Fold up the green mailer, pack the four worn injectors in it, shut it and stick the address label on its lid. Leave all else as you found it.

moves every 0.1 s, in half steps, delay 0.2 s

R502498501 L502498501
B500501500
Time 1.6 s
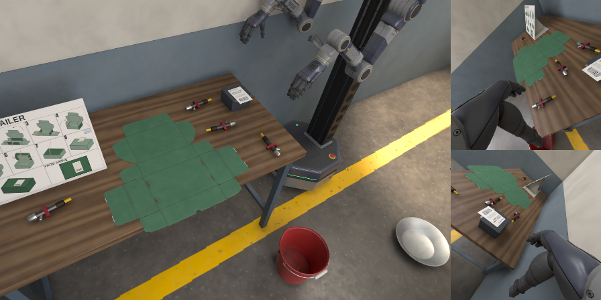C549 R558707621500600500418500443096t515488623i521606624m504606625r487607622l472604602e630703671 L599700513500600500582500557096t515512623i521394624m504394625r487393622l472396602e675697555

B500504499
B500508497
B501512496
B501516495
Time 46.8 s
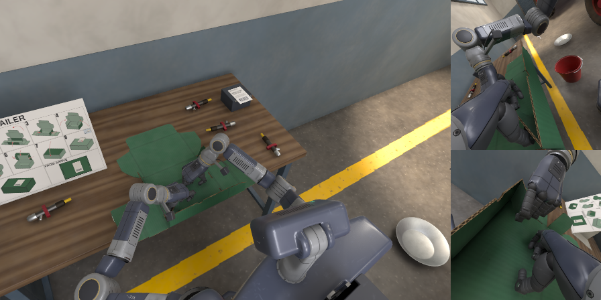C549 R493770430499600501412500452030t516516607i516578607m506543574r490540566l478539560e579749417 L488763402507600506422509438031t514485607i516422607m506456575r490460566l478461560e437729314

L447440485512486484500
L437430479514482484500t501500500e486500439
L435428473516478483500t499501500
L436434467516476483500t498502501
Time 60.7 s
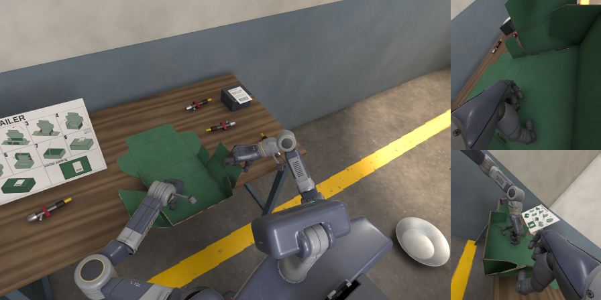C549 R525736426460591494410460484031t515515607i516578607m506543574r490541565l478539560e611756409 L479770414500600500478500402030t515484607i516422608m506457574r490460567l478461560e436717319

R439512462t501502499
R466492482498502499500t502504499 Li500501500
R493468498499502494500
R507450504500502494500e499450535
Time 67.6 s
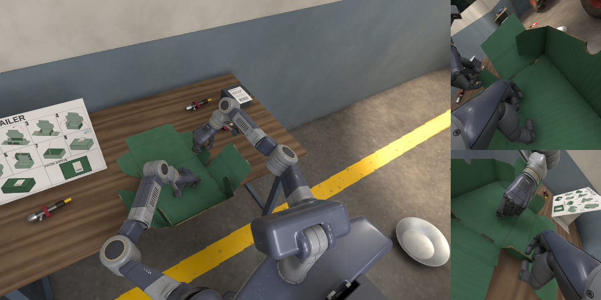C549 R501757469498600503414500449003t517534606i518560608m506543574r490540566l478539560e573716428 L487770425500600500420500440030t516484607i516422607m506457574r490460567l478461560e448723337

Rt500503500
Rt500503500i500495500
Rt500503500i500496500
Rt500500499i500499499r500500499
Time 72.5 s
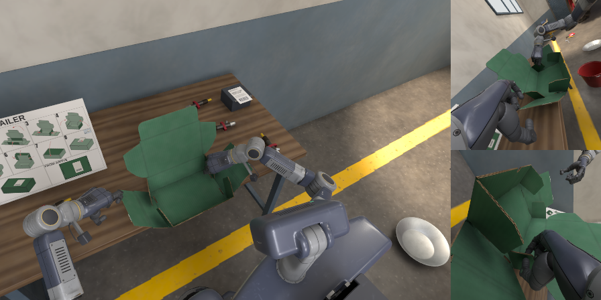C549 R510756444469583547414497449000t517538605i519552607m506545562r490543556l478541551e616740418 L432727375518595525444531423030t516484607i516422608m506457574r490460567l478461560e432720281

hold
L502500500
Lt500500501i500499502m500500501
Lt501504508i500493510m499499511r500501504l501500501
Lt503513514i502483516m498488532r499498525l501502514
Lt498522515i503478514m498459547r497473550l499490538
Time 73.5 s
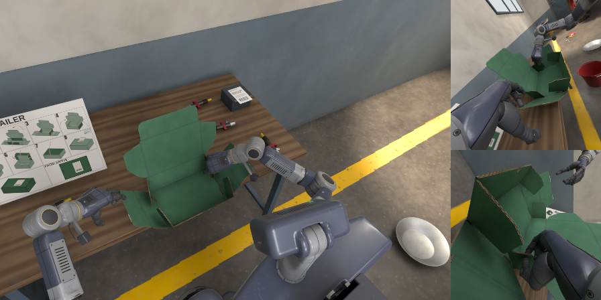C549 R510756444469583547414497449000t517538605i519552607m506545562r490543556l478541551e616741418 L432727375518595525444531423087t515507624i519398625m504413625r487424622l476439607e432720281

Lr500489498l500489495
Li500499500l500494497
Lm500499500
Lt500501500
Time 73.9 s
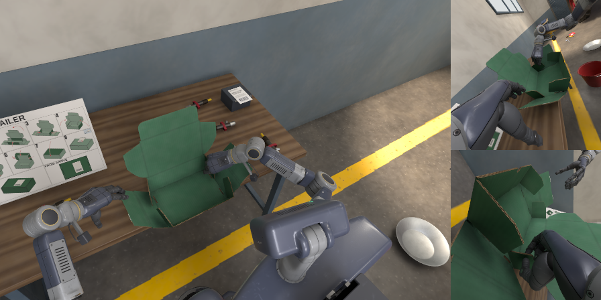C549 R510756444469583547414497449000t517538605i519552607m506545562r490543556l478541551e616741418 L432727375518595525444531423096t515511623i521394624m504394625r488395622l472399604e432720281

L497506497t500488501i500511501m500507500r500507500l500506503
L487522491502502500500t500483501i500512501m500512500r500512500l500509505
L478540485503504497500t500485501i500512500m500512500r500512500l500510505
L470554481503504497500t500489500i500511500m500512500r500512500l500511503
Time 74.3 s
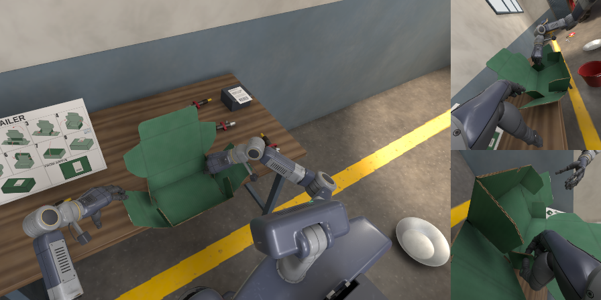C549 R510756444469583547414497449000t517538605i519552607m506545562r490543556l478541551e616741418 L431728375518595525444531423092t515506624i521401626m504398625r488397622l472400605e433722281

L473562482501504498500i500506500m500511500r500511500l501507502
L482562488502502500500i500506500m500505500r500505500l501505501e509528494
L492558494i500503500m500504500r500504500l500501500e509526494
L499552496t500495500i500503500m499500500e508526498
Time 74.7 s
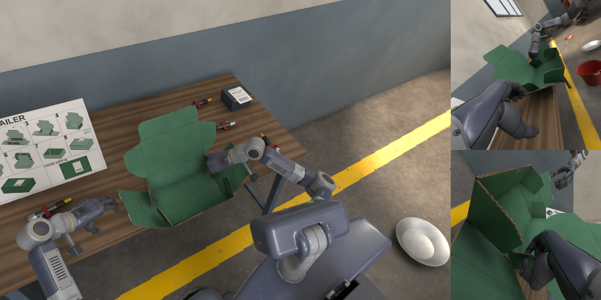C549 R510756444469583547414497449000t517538605i519552607m506545562r490543556l478541551e616740418 L425740371521594527443534425064t515492624i521413625m504413625r488412622l472412609e435729280

L502540500500500500500t500499500m500502500e506520500
L502520500
hold
hold
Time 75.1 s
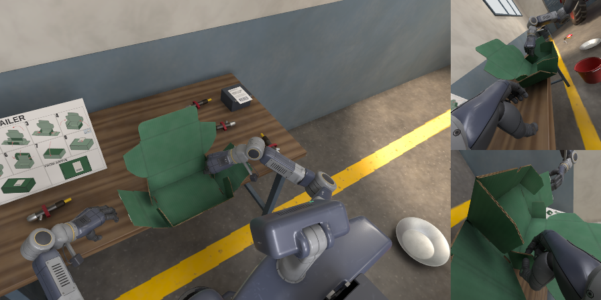C549 R510756444469583547414497449000t517538605i519552607m506545562r490543556l478541551e616740418 L424751371521594527443534425059t515489624i521416625m504414625r488415622l472413609e436734279

Rt503507497i502493496
hold
hold
Ri498491494 L502496500
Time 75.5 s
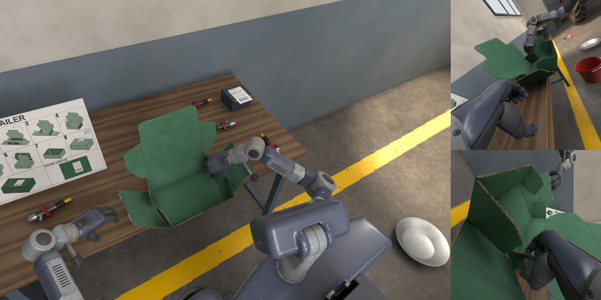C549 R510756444469583547414497449000t518538605i522552608m506545562r490543556l478541551e616740418 L424751371521594527443534425060t515490624i521416625m504415625r488415622l472413609e436734279

hold
R501504498501498498500
Ri501494496
hold
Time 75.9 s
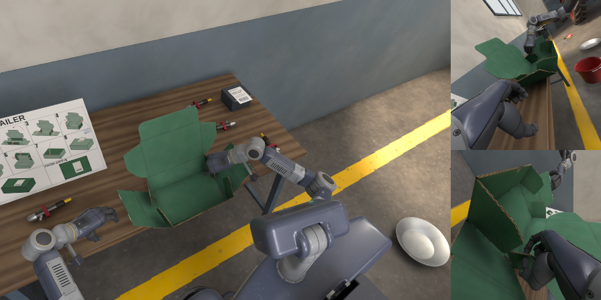C549 R510756444469583547414497449000t518537606i519551607m506545562r490543556l478541551e616740418 L424751371521594527443534425060t515490624i521416625m504415625r488415622l472413609e436734279

R502504500500500500500 L511500503
L533502516500502500500
Rt501508497i499492495 L544496528500504500500
L538480536500506500500
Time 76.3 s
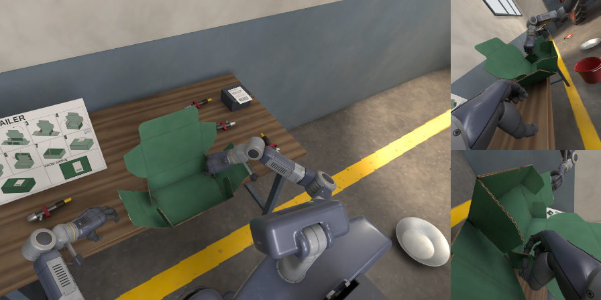C549 R510756444470583547414498449000t519537606i522551608m506545562r490543556l478541551e616740418 L426751371521594527443534426060t515490624i521416625m504415625r488415622l472413609e437735279

L530464538500510500500e487474536
L526458537500514500500e486466541
L527460532500514500500e488470542
L535462530500516500500e492476541
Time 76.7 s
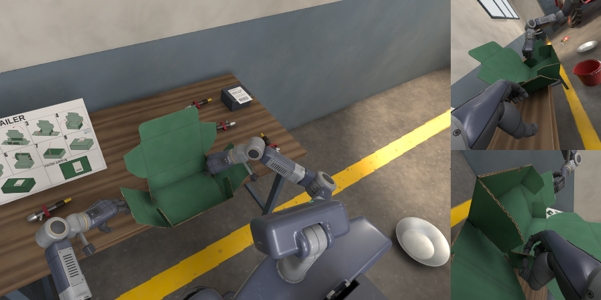C549 R510756444470583547414498449000t519537606i522551608m506545562r490543556l478541551e616740418 L434746379522594525438534429059t515490624i521416625m504415625r488415622l472413609e434730287

L539466531502516500500e495480543
L541472531503514497500e498486540
R501506498 L543480530503512497500e500492539
R504508493505500503500 L547484531503512497500e502496539
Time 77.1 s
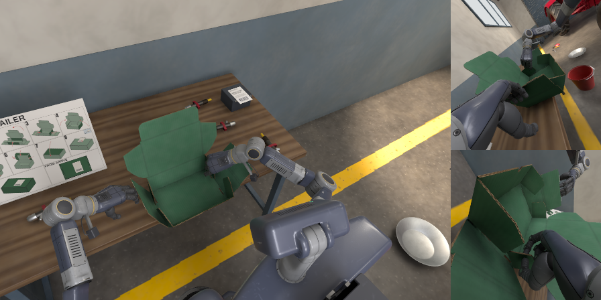C549 R510756444470583547414498449000t519537606i522551608m506545562r490543556l478541551e616740418 L442738387526594523430535437059t515490624i521416625m504416625r488415622l472413609e433726295

R506512490507500504500 L548488533503512495500e504498538
R506514490509500504500 L545494532505510495500e505502536
R506514490509498504500 L537498523505508495500
R506514490509498504500 L521500511
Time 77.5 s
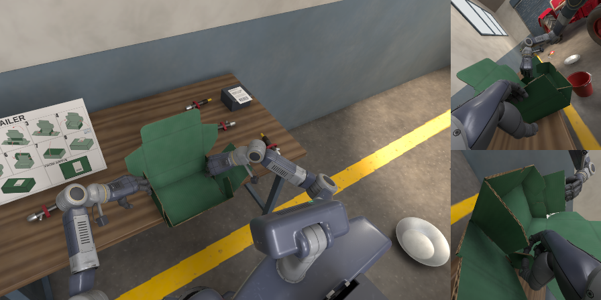C549 R511758443468580550414497449000t519537606i522551608m506545562r490543556l478541551e618743415 L452735394531592522426538445059t515490624i521416625m504416625r488415622l472413609e434725303

R504514491507500504500
hold
hold
Rt503508497i499492494
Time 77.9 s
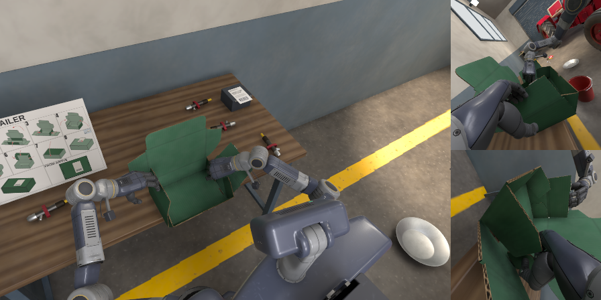C549 R511760442465576555414497449000t518537606i522551608m506545562r490543556l478541551e620747412 L456735397533591523425540447059t515490624i521416625m504416625r488415622l472413609e434726305

hold
Lm499499500
hold
L500500498
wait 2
Lm500499500
hold
L502500500t500498500i500503500m501502500r500502500l500503500
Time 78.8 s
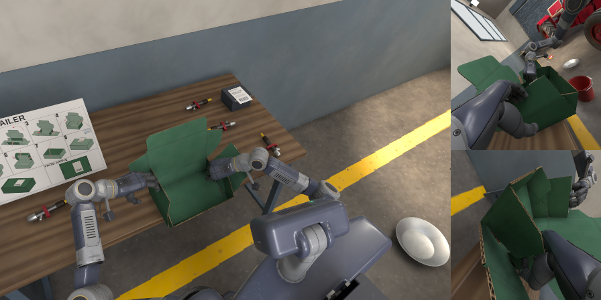C549 R511760442465576555414497449000t519537606i521551608m506545562r490543556l478541551e620747412 L455735396533591523425541447060t515490624i521416625m503415625r488415622l472413609e434726305

L514500513499502502500t500495500i500505500m501505500r500505500l500506500
L528502530497504505500i500505500
L539510538494504510500t500495500i500505500m500505500r500505500l500505500
L544518534492502510500t499496500m500503500r500505500
L543524530494502510500t500494500i500502500e507492527
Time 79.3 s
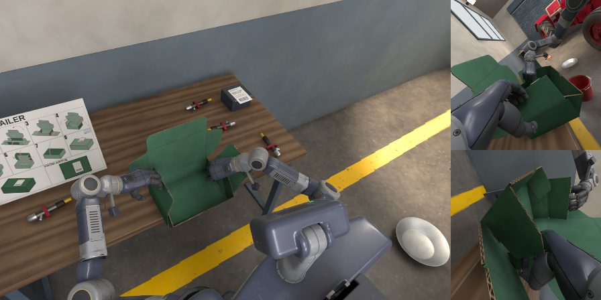C549 R511760442465576555414497449000t519537606i521551608m506545562r490543556l478541551e620747412 L460736402530593520423536448049t516486624i521422625m504421625r488420622l472419609e435725310

L538528527496502509500t501485497i500506499m500504499e506494525
L530526519t500499500i500497500m499500500
L520522513500502500500t499503500i500495501
L510520508501502498500i500491502m500497502
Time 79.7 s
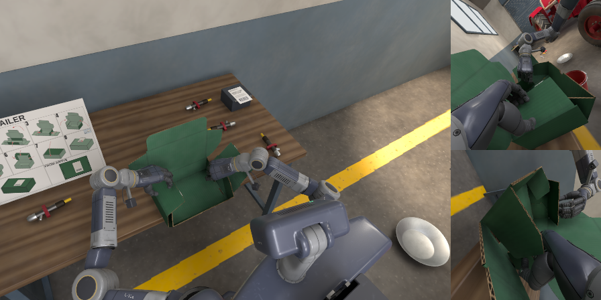C549 R511760442465576555414497449000t519537606i521551608m506545562r490543556l478541551e620747412 L468742407525595516420530448032t516475623i521430624m504426624r488423622l472421609e436724316

L505520503503500495500t499504500i500493501
L502522501t499504501i500495501
Lt499504501
Lt499505502i500501500m500500499
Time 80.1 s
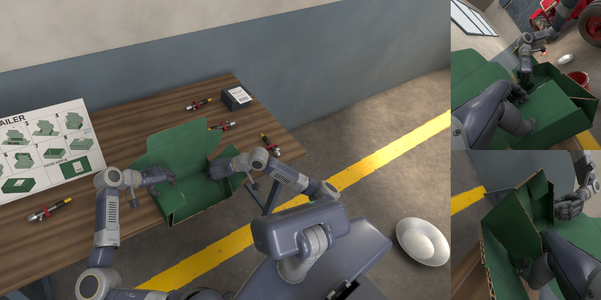C549 R511760442465576555414497449000t519537606i521551608m506545562r490543556l478541551e620747412 L469743408528594518421533449042t516480623i521421626m504423626r488423622l472421609e437726316

Li500503499
Lt498506501
Lt498507501
Rt502507497i500493495 Lt497508501
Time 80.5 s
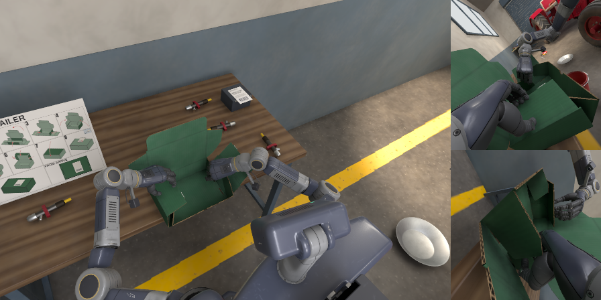C549 R511760442465576555414497449000t519537606i521551608m506545562r490543556l478541551e620747412 L469743408527595517420532449041t516480624i521424625m504423625r488423622l472421609e437725317

R502502500t501503499i500497498
R502498500t500499500i500501500 Lt497508501
R501474498t500498500i500502500 Lt497509501
R501446498t500496500i500503500
R515438488490500494500t500496500i500504500
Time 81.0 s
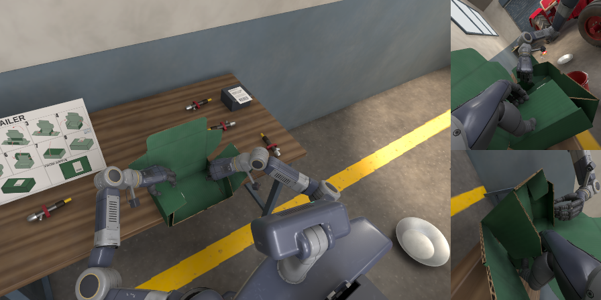C549 R512758442465576555414498449000t519536606i521553608m506545562r490543556l478541551e620746413 L469743409527595517420532449042t516481624i521424625m504423625r488423622l472421609e437725317

R532450471478500487500t499491500i499513500m500499504r500498504l500500502 Lt496510502
R544466464473500482500t498487500i498517500m500498507l500499503e512454515
R548478461470500481500t498491500i497514500m500499509r500498507l501498506e515458511
R544486464473500482500t499495500r500500504 Lt496511501
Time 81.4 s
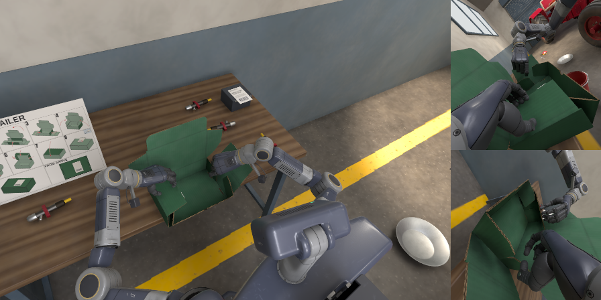C549 R518747436472585544414498449012t518527606i520564608m506544566r490541559l478541553e621736417 L469742409527595517420532449042t516481625i521424625m504423625r488423622l472421609e437725317

R538490470478500485500i498502500m500500505r500500504l500500503 Lt496511500
R522496482485500489500m500500503r500500502l500500502
R507498494r500500502l500500502
Ri499500500r500500502 Lt496511500
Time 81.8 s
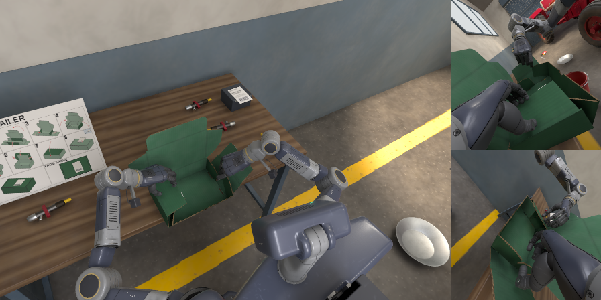C549 R527745429481594529414499449020t517522606i518571608m506543573r490541564l478540557e623732418 L469742409527595517420532449043t515482625i521424625m504423625r488423622l472421609e437725317

hold
Rr500499501l501500501
Rr500499501 Lt496512500
hold
R498500500
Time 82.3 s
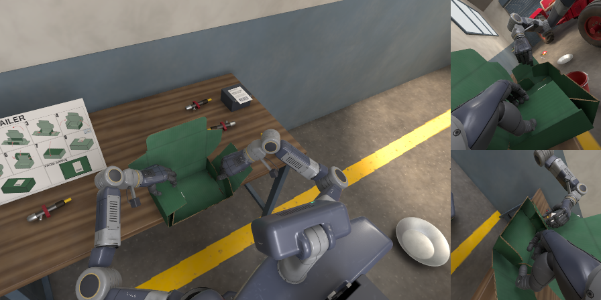C549 R527745428482594529414499449020t517522606i517571608m506543574r490541566l479539559e623732418 L469742409527595517420532449043t515482625i521424625m504423625r488423622l472421609e437725317

hold
R498500499 Lt495513500
hold
hold
R496520499500502500500
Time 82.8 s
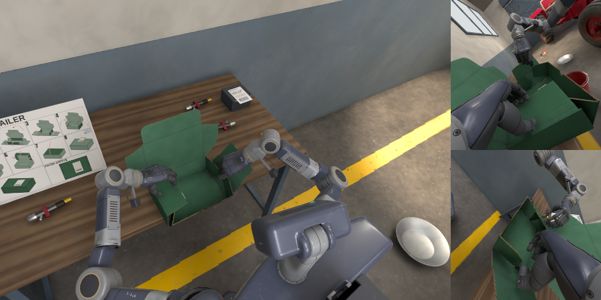C549 R527745428482594529414499449020t517522606i517571608m506543574r490540566l479539559e623732418 L470743409527595517420532449043t515481624i521424625m504423625r488423622l472421609e437725317

R491538498 Lt495514500
R491542496
R491538496
R495524497 Lt495514500
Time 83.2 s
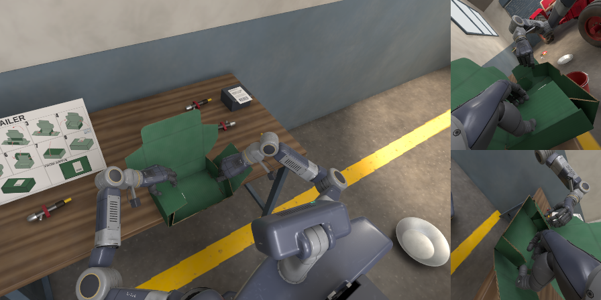C549 R526750428482594529413499450020t517522606i517571608m506543574r490540566l479539559e623736417 L470743409527595517420532449043t515482624i521424625m504423625r488423622l472421609e437726317

R498508499
hold
Lt495514500
Rt500504500i501496500
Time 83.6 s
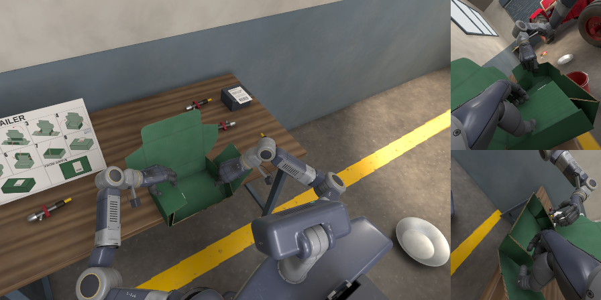C549 R525754428482594529413499450020t517522606i517571608m506543574r490540566l479539559e623738416 L470743409527595517420532449043t515482624i521424625m504423625r488423622l472421609e437726317

Rt500505500i501495500
Ri501495500
Ri500495500
Ri500495500
Rt500502500i500495500 Lt495514501
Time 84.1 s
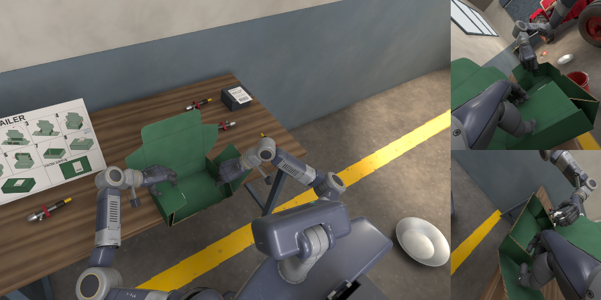C549 R525754428482594529413499450012t517527606i518566608m506543574r490540566l479539559e623738416 L470743409527595517420532449044t515482624i521424625m504423625r488423622l472421609e437726317

Rt501503500i501495500
Rt501504500i501495500
Rt500504500i501495500
Rt500504500i501495500
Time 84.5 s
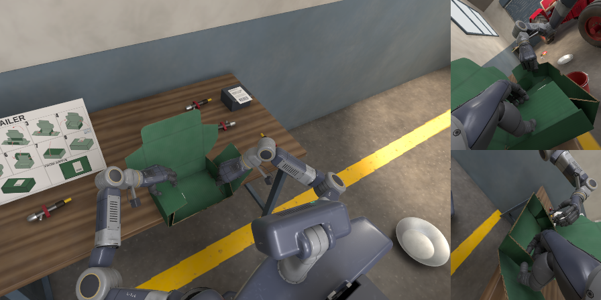C549 R525754428482594529413499450007t518530606i518560608m506543574r490540566l479539559e623738416 L470743409527595517420532449043t515482624i521424625m504423625r488423622l472421609e437726317

Ri500495500
Rt500503500i500495500
Rt500503500i500496500
Rt500504500
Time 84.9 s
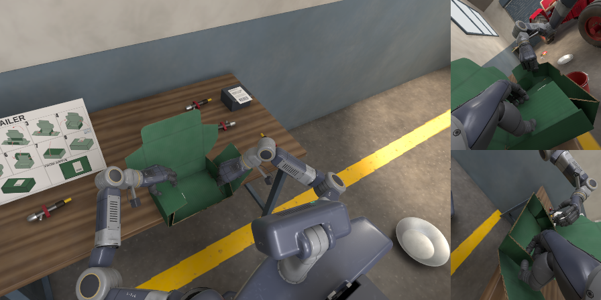C549 R525754428482594529413499450000t518534607i519554608m506543574r490540566l479539559e623738416 L470743409527595517420532449043t515482624i521424625m504423625r488423622l472421609e437726317

R496502501498500500500t500500499i500498499
R486506503493500498500t500503497i501496497m500500498r500500498l500500498e488492509
R475512508488500493500t501506496i502494495m500500497r500500497e474484519
R474516511487500491500i501494496m500500497l500500497
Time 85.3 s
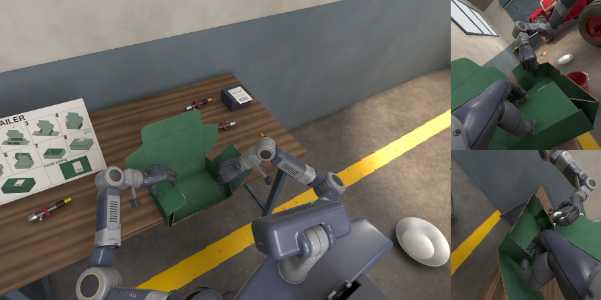C549 R524755428483595527413498450000t518535606i519551608m506543574r490540566l479540559e622737417 L470743409527595517420532449044t515482624i521424625m504423625r488423622l472421609e437726317

R478516512487500491500t501509497i501494497m500500497r500500497
R484516510487500491500m500500497r500500497l501501498 Lt495514500
R487514507488500495500m500500497l501501498
R493508504493500498500m500500497r500500497l501501498
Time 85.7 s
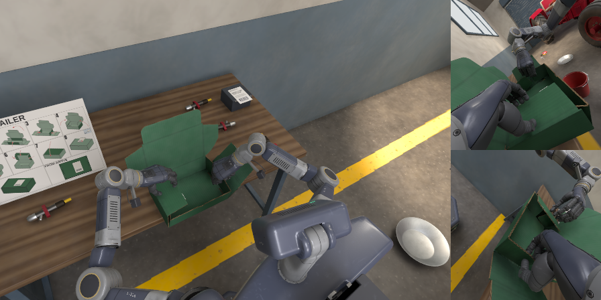C549 R519758430490598517413500450000t518535606i520549607m506545571r490540562l479540556e615735421 L470743409527595517420532449043t515482624i521424625m504423625r488423622l472421609e437725317

Rm500500497l500500498
R498502500m500500497r500501497l500500498
hold
Rm500500497r500501498l500501498
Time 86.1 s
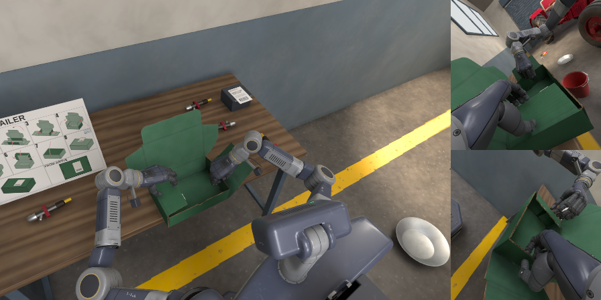C549 R519759431491599514413499450000t518535606i520549607m506546569r490540559l479540554e613735421 L470743409527595517420532449044t515482624i521424625m504423625r488423622l472421609e437725317

Lt496514499
hold
Rt501508496m500500498r500501499l500501499
Lt496517500i500496501m500496501r500495500l500496500
